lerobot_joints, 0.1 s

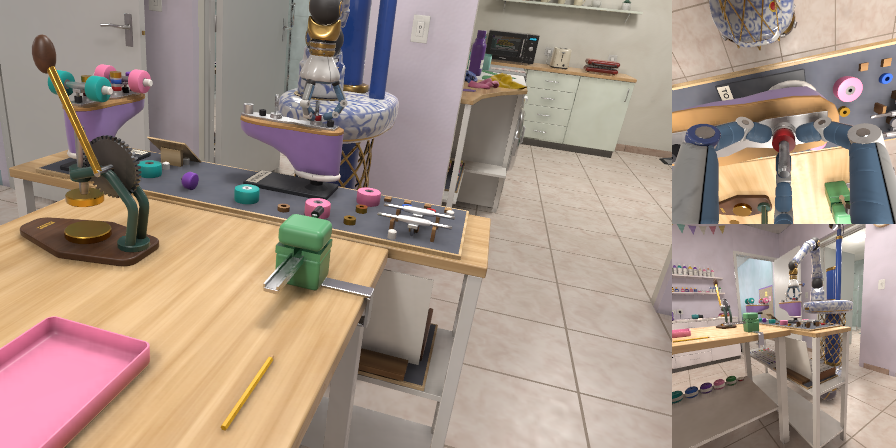R joints -44 22 -29 117 15 44 -46, 436 130 973, 1 0 -100, 62 78 0, 30, tips 0 -23 132, 20 11 132, -20 11 133. Torso joints 571. Base. Camera 1644 563 1246, -88 -26 -39, -32 94 10
{"j1.pos": -44.0, "j2.pos": 22.1, "j3.pos": -29.2, "j4.pos": 117.2, "j5.pos": 15.2, "j6.pos": 44.0, "j7.pos": -45.9, "grip.pos": 21, "thumb_x.pos": 0.0, "thumb_y.pos": -23.1, "thumb_z.pos": 131.9, "index_x.pos": 20.1, "index_y.pos": 11.0, "index_z.pos": 132.2, "middle_x.pos": -20.1, "middle_y.pos": 10.9, "middle_z.pos": 132.8, "t1.pos": 570.6, "forward.pos": 0.0, "left.pos": 0.0, "turn_left.pos": 0.0}

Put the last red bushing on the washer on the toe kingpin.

{"j1.pos": -44.4, "j2.pos": 21.0, "j3.pos": -29.6, "j4.pos": 116.8, "j5.pos": 14.4, "j6.pos": 45.3, "j7.pos": -45.2, "grip.pos": 22, "thumb_x.pos": 0.0, "thumb_y.pos": -23.1, "thumb_z.pos": 132.9, "index_x.pos": 20.1, "index_y.pos": 10.8, "index_z.pos": 132.1, "middle_x.pos": -20.6, "middle_y.pos": 11.4, "middle_z.pos": 132.7, "t1.pos": 570.6, "forward.pos": 0.0, "left.pos": 0.0, "turn_left.pos": 0.0}
